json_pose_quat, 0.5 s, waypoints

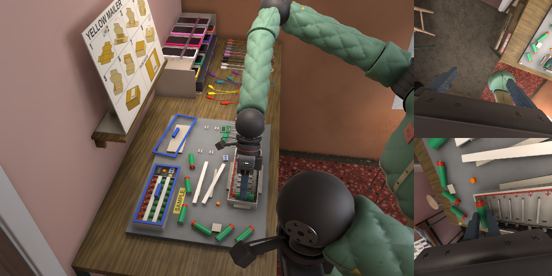R 671 130 60, 6 49 -87, -12 -86 -50, 17. L 630 536 325, 0 0 -100, 0 -100 0, 110. Camera 741 786 865, 4 -74 -67, -100 -4 -2
{"right": {"position": [0.671, 0.130, 0.060], "rotation": [0.257, -0.964, 0.065, -0.015], "gripper": 0.017}, "left": {"position": [0.630, 0.536, 0.325], "rotation": [0.001, 1.000, 0.000, -0.001], "gripper": 0.110}}

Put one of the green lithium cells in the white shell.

{"right": {"position": [0.671, 0.130, 0.048], "rotation": [0.258, -0.964, 0.064, -0.015], "gripper": 0.014}, "left": {"rotation": [0.000, 1.000, 0.000, 0.000]}}
